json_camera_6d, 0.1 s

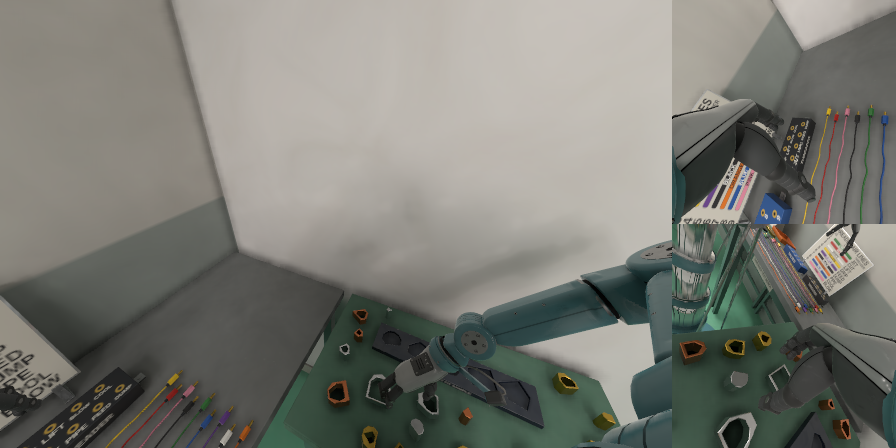R 161 391 505, 1 86 51, -100 5 -7, 73, tips 15 3 125, 24 91 126, 6 91 125. L -471 318 313, 0 87 50, 42 45 -79, 96, tips 15 12 123, 21 -106 124, 4 -106 125. Base. Head -25 30. Camera 689, 0 -87 -50
{"right": {"position": [0.161, 0.391, 0.505], "rotation": [0.082, 0.505, -0.859, -0.997, 0.046, -0.068], "gripper": 0.073, "thumb": [0.015, 0.003, 0.125], "index": [0.024, 0.091, 0.126], "middle": [0.006, 0.091, 0.125]}, "left": {"position": [-0.471, 0.318, 0.313], "rotation": [0.907, -0.210, 0.365, 0.421, 0.453, -0.786], "gripper": 0.096, "thumb": [0.015, 0.012, 0.123], "index": [0.021, -0.106, 0.124], "middle": [0.004, -0.106, 0.125]}, "base": [0.000, 0.000, 0.000], "head": [-0.435, 0.523]}

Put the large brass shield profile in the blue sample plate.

{"right": {"position": [0.178, 0.398, 0.494], "rotation": [0.235, 0.485, -0.842, -0.972, 0.121, -0.202], "gripper": 0.073, "thumb": [0.015, 0.003, 0.125], "index": [0.024, 0.090, 0.125], "middle": [0.006, 0.091, 0.125]}, "left": {"position": [-0.471, 0.318, 0.313], "rotation": [0.907, -0.210, 0.364, 0.421, 0.453, -0.786], "gripper": 0.096, "thumb": [0.015, 0.012, 0.123], "index": [0.021, -0.106, 0.124], "middle": [0.004, -0.106, 0.125]}, "base": [0.000, 0.000, 0.000], "head": [-0.433, 0.525]}
